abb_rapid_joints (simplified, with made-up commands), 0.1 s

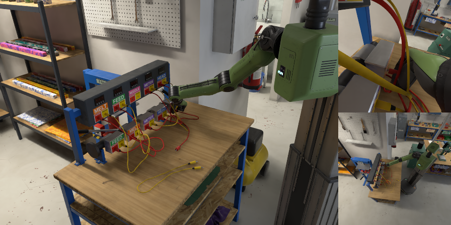R joints 14 40 55 -84 136, 374 -629 63, 23 -26 -94, -81 -59 -4, 2, tips 17 34 106, 18 58 108, 6 45 63, -10 43 56. Torso joints 913. Base. Camera 718 813 855, -18 -86 -47, -97 22 -3
MoveAbsJ [14.3,39.7,54.6,-83.7,135.9], v10, fine, tool0;
g_MoveTo 2.3;
Set_thumb [16.5,34.1,106.0];
Set_index [18.4,57.7,107.7];
Set_middle [6.2,45.2,62.6];
Set_ring [-9.9,42.7,55.8];
Set_torso [913.3];
Set_base [0.0,0.0,0.0];

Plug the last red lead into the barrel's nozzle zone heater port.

MoveAbsJ [15.3,39.8,53.7,-83.0,135.6], v50, fine, tool0;
g_MoveTo 0.0;
Set_thumb [20.4,54.9,93.2];
Set_index [23.4,36.5,93.7];
Set_middle [6.2,44.4,63.0];
Set_ring [-9.9,42.8,55.8];
Set_base [0.1,0.0,0.0];
